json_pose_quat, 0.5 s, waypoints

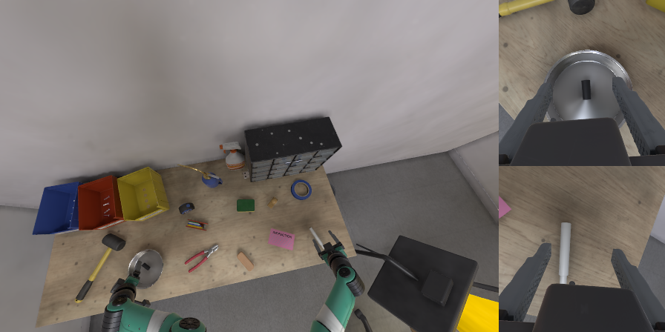R 245 -334 1003, 48 -6 -87, 51 -79 33, 70. L 64 477 1034, 21 47 -86, 89 -45 -3, 70. Base. Camera 256 3 1832, 36 2 -93, 6 -100 0
{"right": {"position": [0.245, -0.334, 1.003], "rotation": [0.106, 0.919, 0.303, 0.229], "gripper": 0.070}, "left": {"position": [0.064, 0.477, 1.034], "rotation": [0.152, -0.823, -0.501, -0.219], "gripper": 0.070}, "base": [0.000, 0.000, 0.000]}

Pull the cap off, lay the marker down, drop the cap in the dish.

{"right": {"position": [0.245, -0.334, 1.014], "rotation": [0.126, 0.912, 0.303, 0.247]}, "left": {"rotation": [0.152, -0.823, -0.501, -0.220]}}
